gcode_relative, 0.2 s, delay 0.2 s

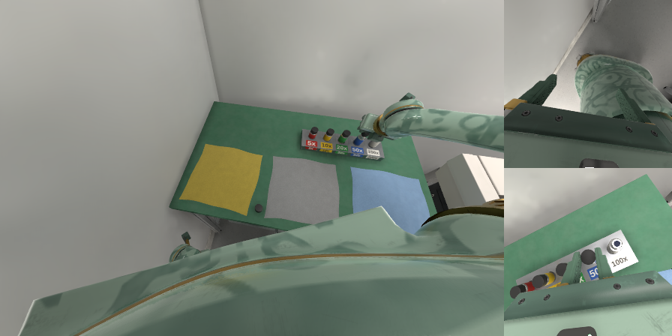R 430 -530 874, 45 -36 -82, -62 -78 0, 26. L 178 183 560, 0 1 -100, 0 -100 -1, 110. Base. Camera 130 -16 1352, 46 -12 -88, -24 -97 0

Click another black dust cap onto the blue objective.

T1 G91 G1 X0.0 Y-0.4 Z-1.9 A0.0 B0.0 C0.0 S0.1
